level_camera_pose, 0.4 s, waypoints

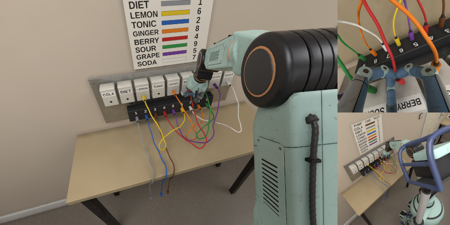R 110 476 621, -12 90 41, -76 -35 54, 0, tips 0 0 130, 7 7 130, -7 -3 130. Base. Camera 1515, 0 69 72, 100 0 0
R528619405488590541424465554000t500500500i500500500m500500500 B500500500

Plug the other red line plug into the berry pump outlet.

Rt500492500i500497497m499504496 B501500500
